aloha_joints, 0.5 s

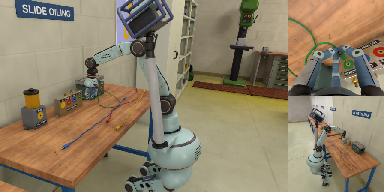R joints -15 13 92 -4 57 -24, 489 124 83, 10 2 -99, 76 64 9, 2, tips 0 -4 146, 12 7 146, -8 4 146. Torso joints 142. Base. Camera -528 1111 575, 48 -82 -32, -85 -52 5
[-0.259, 0.226, 1.613, -0.066, 1.003, -0.416, 0.01, 0.000, -0.004, 0.146, 0.012, 0.007, 0.146, -0.008, 0.004, 0.146, 0.142, 0.000, 0.000, 0.000]

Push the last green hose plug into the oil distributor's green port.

[-0.253, 0.262, 1.563, -0.064, 1.025, -0.405, 0.00, 0.000, 0.006, 0.141, 0.000, 0.000, 0.140, 0.004, -0.002, 0.140, 0.142, 0.000, 0.000, 0.000]
